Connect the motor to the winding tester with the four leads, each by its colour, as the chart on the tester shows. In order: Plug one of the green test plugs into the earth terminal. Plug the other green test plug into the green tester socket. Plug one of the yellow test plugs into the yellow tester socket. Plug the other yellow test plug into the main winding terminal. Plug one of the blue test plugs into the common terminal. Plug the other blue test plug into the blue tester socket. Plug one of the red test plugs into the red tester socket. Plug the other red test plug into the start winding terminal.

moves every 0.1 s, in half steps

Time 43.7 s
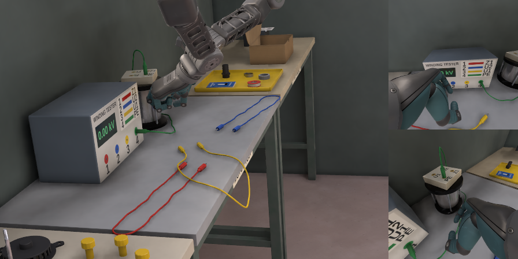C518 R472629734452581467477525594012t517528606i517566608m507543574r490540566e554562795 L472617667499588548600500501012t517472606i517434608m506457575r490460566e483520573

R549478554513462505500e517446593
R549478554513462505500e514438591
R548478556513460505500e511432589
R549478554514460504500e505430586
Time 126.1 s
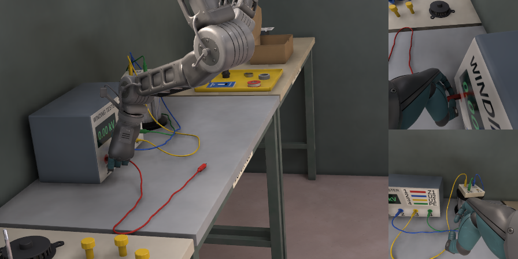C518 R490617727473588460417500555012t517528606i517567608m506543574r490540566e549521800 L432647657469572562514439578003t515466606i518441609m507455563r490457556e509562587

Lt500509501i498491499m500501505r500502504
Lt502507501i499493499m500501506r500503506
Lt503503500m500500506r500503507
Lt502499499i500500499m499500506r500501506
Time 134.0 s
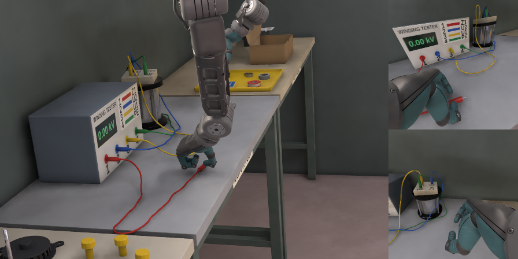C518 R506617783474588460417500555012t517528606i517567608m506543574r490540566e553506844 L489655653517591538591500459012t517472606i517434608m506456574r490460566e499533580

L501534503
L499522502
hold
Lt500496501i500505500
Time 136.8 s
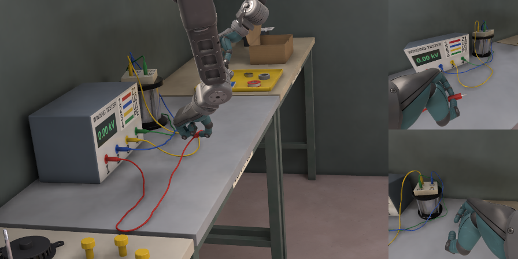C518 R506617783474588460417500555012t517528606i517567608m506543574r490540566e553506844 L489633653517591537591500459002t517466606i518443608m506455563r490457556e493518573

L500478500t501495498i501506497
L500494500
hold
Lt501495497
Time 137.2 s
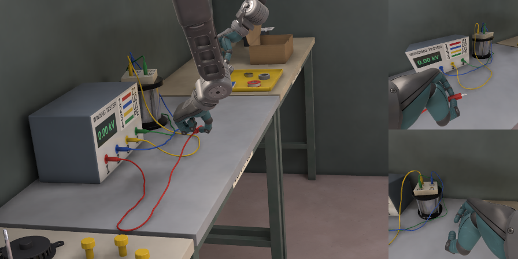C518 R506617783474588460417500555012t517528606i517567608m506543574r490540566e553506844 L490632653517591538591500459002t518466607i518444608m506455563r490457556e490516572

hold
hold
B500491500
B500476500
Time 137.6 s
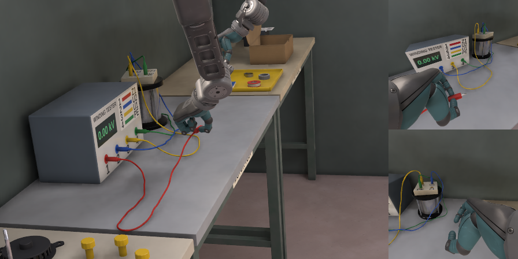C518 R507617783474588460417500555012t517528606i517567608m506543574r490540566e554506844 L490631654517591537591500459002t518466606i518444608m506455563r490457556e491516573

B500463500
B500461500
B500472500
hold
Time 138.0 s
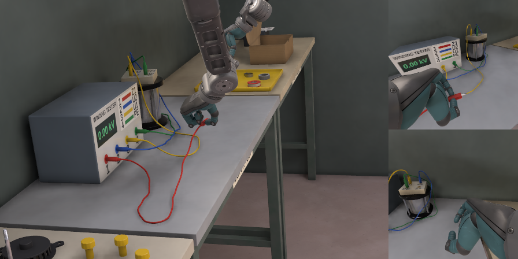C518 R511617798474588460417500555012t517528606i517567608m506543574r490540566e558506858 L494632668517591538591500459002t518466606i518444608m506455563r490457556e495517586

hold
hold
hold
hold
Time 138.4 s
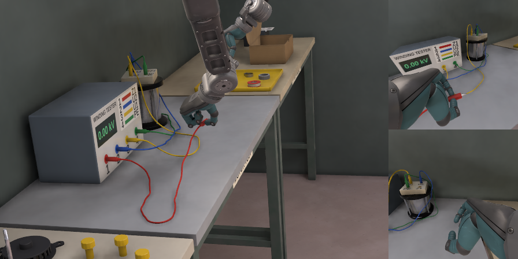C518 R510617797474588460417500555012t517528606i517567608m506543574r490540566e558506858 L494632667517591538591500459002t518466606i518444608m506455563r490457556e495516586

hold
L499474502
L497448510498500503500e461470491
L486442531490504510500e468480495
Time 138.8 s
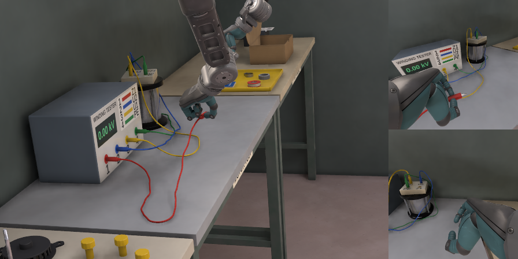C518 R510617797474588460417500555012t517528606i517567608m506543574r490540566e558506858 L493625668516592537591501459002t518466606i518444608m506455563r490457556e491513585

L478454559481508517500
L473464582475510523500
L471470590473510526500
L466474591472512528500
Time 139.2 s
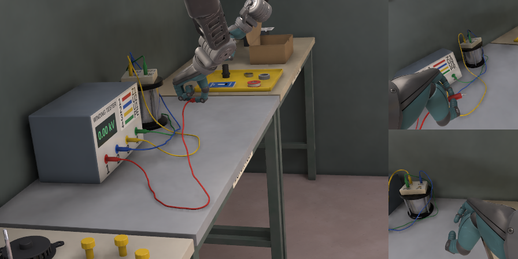C518 R510617797474588460417500555012t517528606i517567608m506543574r490540566e558506858 L487618684503598520588507452002t518466606i518444608m506455563r490457556e495519587

L466476591471512527500
L466478591470512529500
L467478592470512529500
L467478592472512528500e545598582
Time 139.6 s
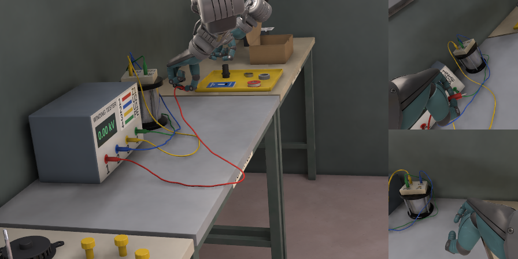C518 R511617797474588460417500555012t517528606i517567608m506543574r490540566e558506858 L480614702485599500581513443002t518466606i518444608m506455563r490457556e508537598

L467478592472512528500
L466478591471514527500
L468478590471512527500
L467480589471512527500
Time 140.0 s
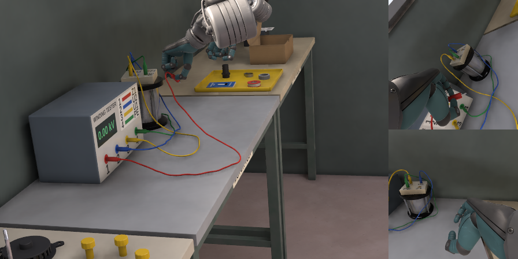C518 R510617797474588460417500555012t517528606i517567608m506543574r490540566e558506858 L473609719466593483574515434002t518466606i518444608m506455563r490457556e515555617

L468480590472512528500
L466480591471512527500
L467480589471512527500e486544608
L468480590471512527500
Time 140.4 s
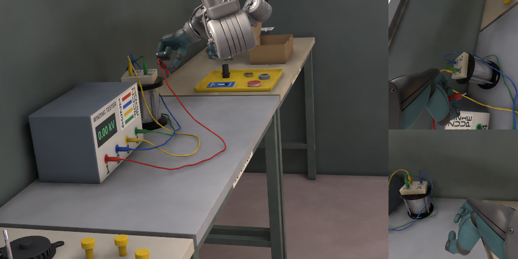C518 R511617797474588460417500555012t517528606i517567608m506543574r490540566e558506858 L465605737447579469565514425002t518466606i518444608m506455563r490457556e515566640

L467482589472512528500
L467482589473512526500
L467482589473512526500
L467482589472512525500e463510596
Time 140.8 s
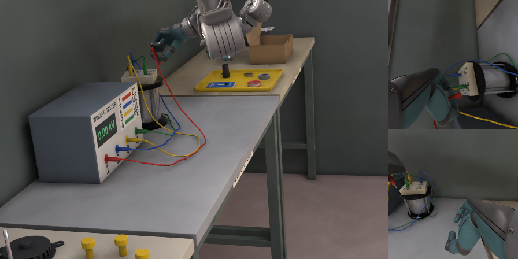C518 R510617797474588460417500555012t517528606i517567608m506543574r490540566e558506858 L458600755431561460556510418002t518466606i518444608m506455563r490457556e511571660

L467482589472512525500e436508595
L466484587473512526500e416502590
L465492577474512524500e411494582
L467514548484508516500t500494497i501507496e424490555
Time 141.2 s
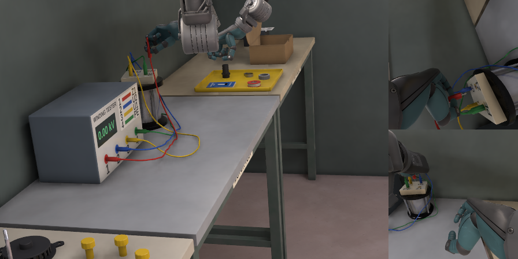C518 R510617797474588460417500555012t517528606i517567608m506543574r490540566e558506858 L451597771419539457548503412002t518466606i518444608m506455563r490457556e496571679

L471534518491504508500t500495498i501506497e443492527
L482532499e468498507
hold
hold
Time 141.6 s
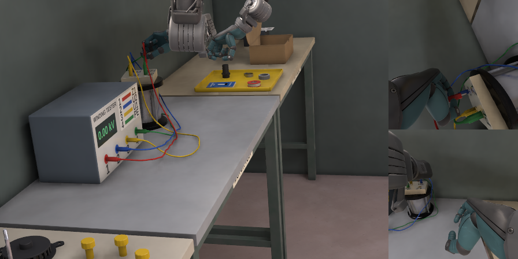C518 R510617797474588460417500555012t517528606i517567608m506543574r490540566e558506858 L448602772418536457547502412002t518466606i518444608m506455563r490457556e489570682

hold
hold
L500500500
hold
L500502500
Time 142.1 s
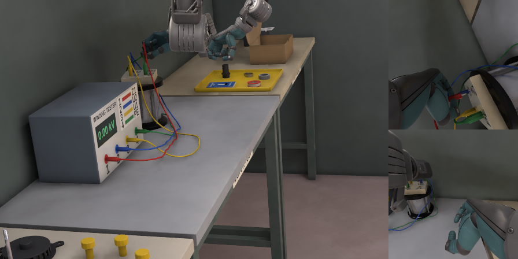C518 R510617797474588460417500555012t517528606i517567608m506543574r490540566e558506858 L448602772418537457547502412002t518466606i518444608m506455563r490457556e489570682

L502508501501500494500
L503516502504500489500e491498499
L503516502503500490500e483498502
L499512502e479498504
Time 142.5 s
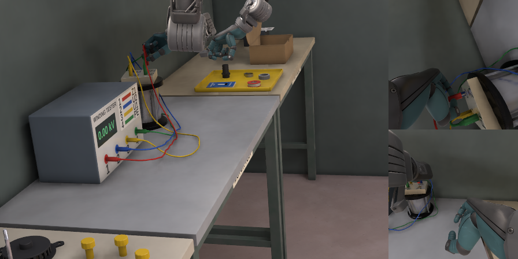C518 R511617797474588460417500555012t517528606i517567608m506543574r490540566e558506858 L449604773420542458547502412002t518466606i518444608m506455563r490457556e487570682

L500510500e484498504
L500508500e484496504
L502508501e485496503
L500508500e486498504
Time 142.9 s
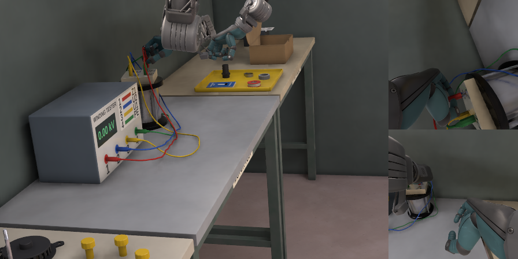C518 R510617797474588460417500555012t517528606i517567608m506543574r490540566e558506858 L449606773420542458547501412002t518466606i518444608m506455563r490457556e484569683

Le492498502
hold
Lt501494497i501507496
Lt502493497i502508496
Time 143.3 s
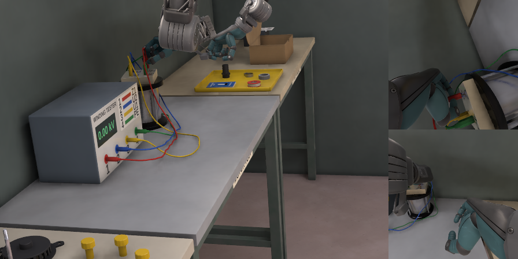C518 R510617797474588460417500555012t517528606i517567608m506543574r490540566e558506858 L449607773420542458547501412002t518466606i519444608m506455563r490457556e483569684

Lt502492496i502509495
L501506498t502485492i503515491m500500501r500500501
L502516497t503477485i504521483
L505524496t504474482i505524480
L506526494t504474482
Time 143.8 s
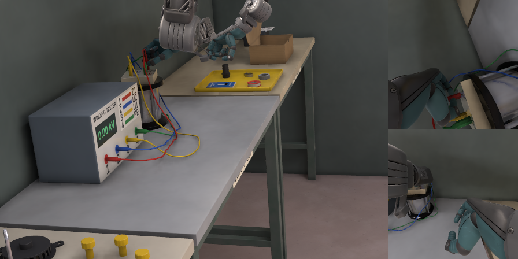C518 R510617797474588460417500555012t517528606i517567608m506543574r490540566e558506858 L449608772420542458547502412001t517465606i519444608m506455563r490457557e483569684

L507528492i506525480m500500499r500500499
L507528492
L507530492t505474482
hold
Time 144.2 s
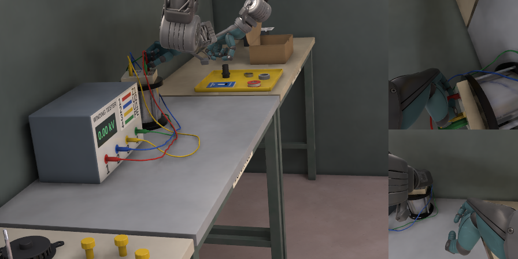C518 R510617797474588460417500555012t517528606i517567608m506543574r490540566e558506858 L449610772419542458547503412000t514464605i518443608m506455563r490457556e484569684

hold
hold
L502506497
L500494500497500498500
L500492500
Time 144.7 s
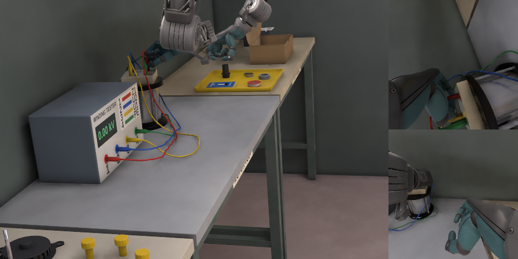C518 R510617797474588460417500555012t517528606i517567608m506543574r490540566e558506858 L449610772420543458547502412000t515464605i518443608m506455563r490457556e484569684

L500494500t505480488i505520486
Lt501493496i502508496
Lt499501500i500499500
Lt498503500i499497500
